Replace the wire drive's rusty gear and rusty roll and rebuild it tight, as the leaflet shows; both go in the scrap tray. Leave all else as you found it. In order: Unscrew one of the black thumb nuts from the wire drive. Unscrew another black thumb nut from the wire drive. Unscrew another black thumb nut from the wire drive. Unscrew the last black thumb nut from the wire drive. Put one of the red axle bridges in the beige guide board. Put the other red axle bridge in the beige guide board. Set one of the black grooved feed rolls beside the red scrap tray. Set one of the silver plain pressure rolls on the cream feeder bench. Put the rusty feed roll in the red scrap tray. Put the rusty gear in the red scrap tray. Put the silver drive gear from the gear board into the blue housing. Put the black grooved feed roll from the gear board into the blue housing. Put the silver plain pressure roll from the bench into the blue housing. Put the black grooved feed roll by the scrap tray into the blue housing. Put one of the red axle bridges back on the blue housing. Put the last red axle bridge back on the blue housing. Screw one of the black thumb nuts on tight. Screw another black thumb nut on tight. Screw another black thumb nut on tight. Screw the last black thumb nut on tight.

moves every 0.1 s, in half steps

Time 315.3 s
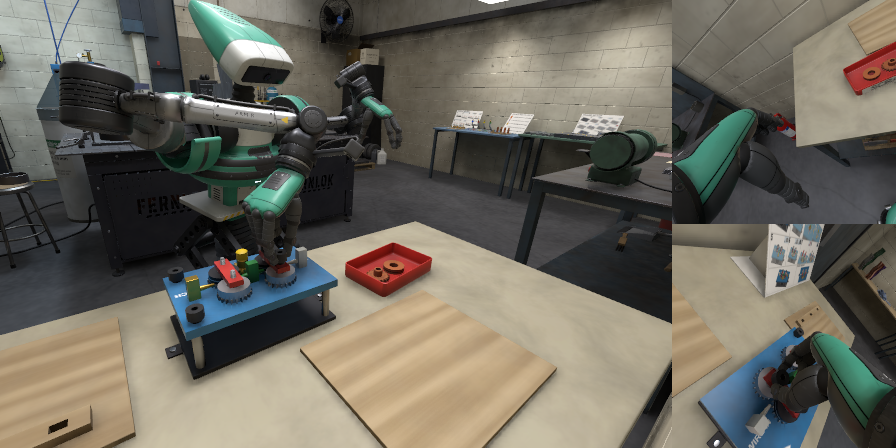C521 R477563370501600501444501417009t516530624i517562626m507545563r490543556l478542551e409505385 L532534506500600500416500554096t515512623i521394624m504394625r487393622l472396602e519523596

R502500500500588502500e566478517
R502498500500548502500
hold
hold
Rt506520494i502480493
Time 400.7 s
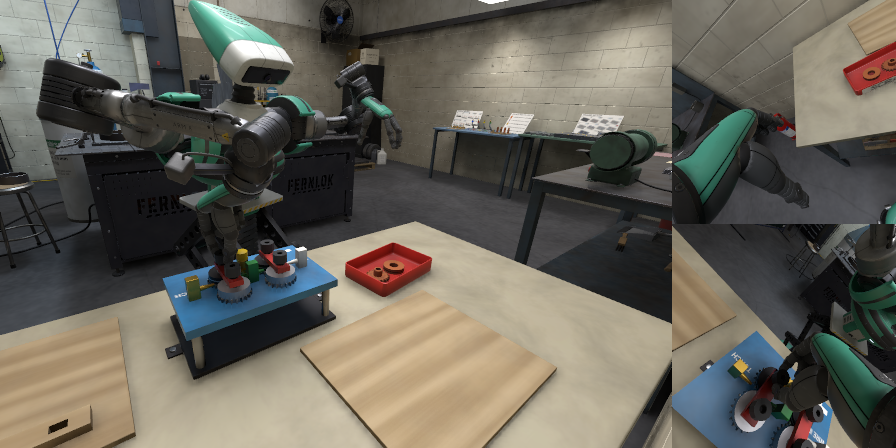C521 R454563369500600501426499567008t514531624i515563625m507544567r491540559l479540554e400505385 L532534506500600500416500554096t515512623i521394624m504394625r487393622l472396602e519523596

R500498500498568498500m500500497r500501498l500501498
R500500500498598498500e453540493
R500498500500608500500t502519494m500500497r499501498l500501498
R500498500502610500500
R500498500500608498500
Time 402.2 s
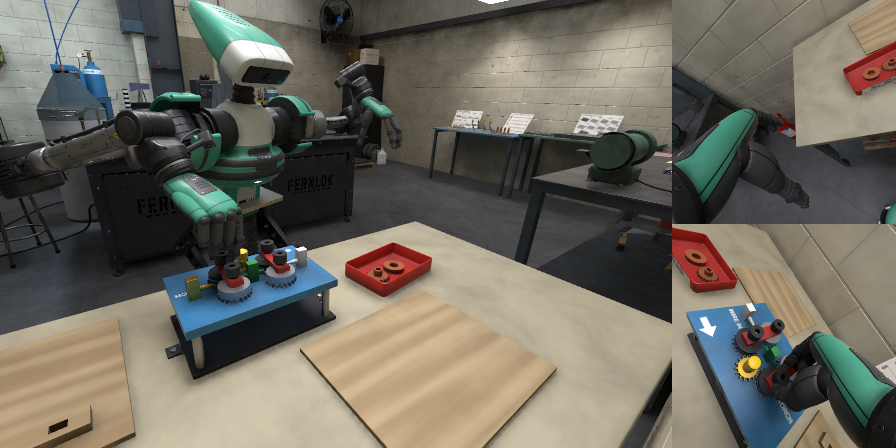C521 R453563369500600501587501452009t515531624i515563625m507545562r490543556l478542551e354537402 L532534506500600500416500554096t515512623i521394624m504394625r487393622l472396602e519523596

R500500500500610500500
R500498500500610500500
R500500500500608502500
R500500500500610502500
R500498500500610502500
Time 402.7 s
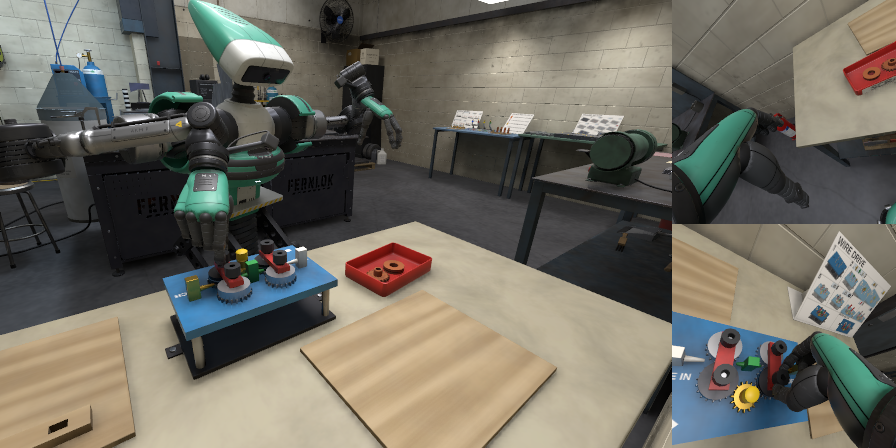C521 R453563369501600501516501401009t514530624i515563625m507545562r490543556l478542551e364528393 L532534506500600500416500554096t515512623i521394624m504394625r487393622l472396602e518523596

R500498500500610504500
R500500500500610504500t505519494e600436463 Le502500500
R500500502502608504500e598422479
R498498500502606504500t509519494e588410494
R498498500500608504500e581418503
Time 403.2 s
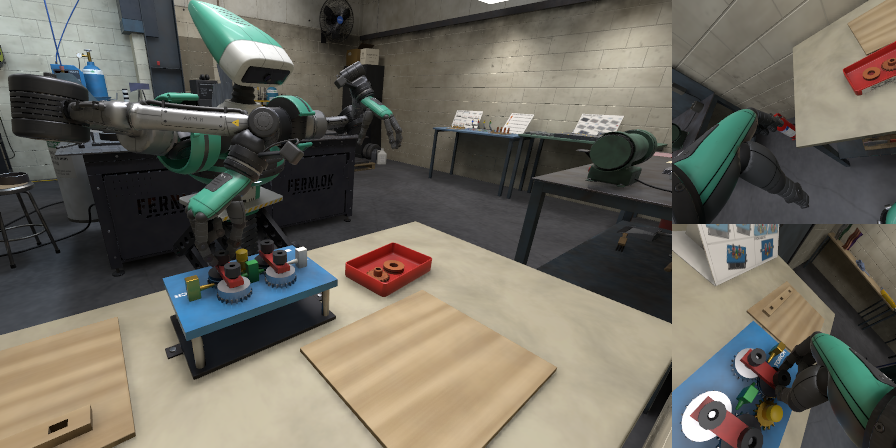C521 R454564369502600501421502439008t508531623i516562625m507545562r490543556l478542551e388509386 L532534505500600500416500554096t515512623i521394624m504394625r487393622l472396602e519523596

R498496502500590504500t512519494i503482494e563446505
R498496502502550502500
hold
hold
Rt514519494
Rt508510498i500490497
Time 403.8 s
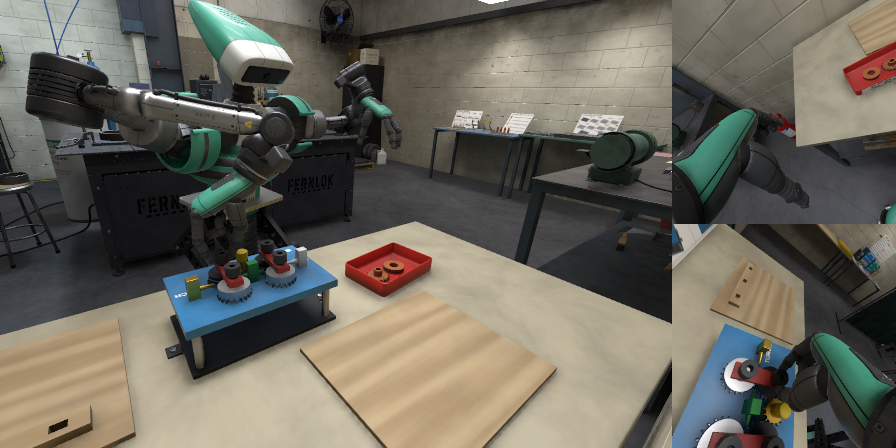C521 R453563370500600501406501467007t509532623i517562625m507545562r490543556l478542551e396503386 L532534506500600500416500554096t515512623i521394624m504394625r487393622l472396602e518523596

R504496498t501501500i500499500
Rt500499500i500501500
R502494498t501499500i501501500
Rt501498500i500501500e502490504
R500494500t501498500i500501500
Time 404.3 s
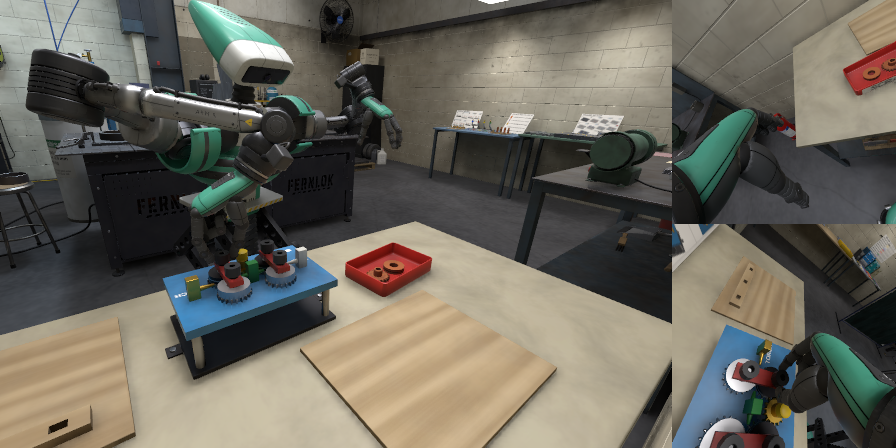C521 R454563369501600501406501467012t508529624i516565626m507545562r490543556l478542551e396502386 L532534506500600500416500554096t515512623i521394624m504394625r487393622l472396602e518523596

R500492500t500496500i500503500
R500484500500496500500t500497500i500503499
R500476500500478500500t501497500m500499502r500499501l500499501e487488506
R498470502500440500500t504498500i499501500m500498506r500499502l501497503
R495468509500412500500t505499501m500498507r500498506l500499504
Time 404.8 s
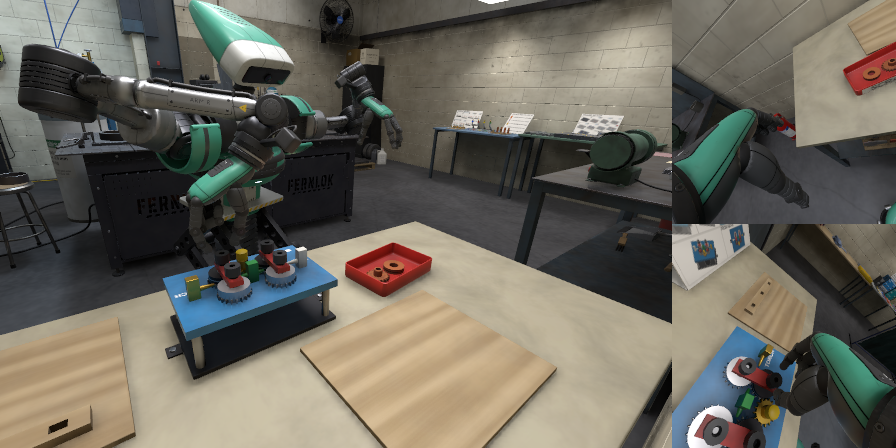C521 R454557369501600502419501441017t511525624i516569625m507544566r490542557l478540552e392501387 L533534506500600500416500554096t515512623i521394624m504394625r487393622l472396602e518523596

R492470517500402500500t505499501i499501501m500499507r500499504l501498504e423558499
R489474523500400500500m499500506l501499505e417590499
R487478526498400500500r500498503e417596509
R485480528498400500500r500498503l500500504
R485478528500400500500m500501501r500499503l500500502
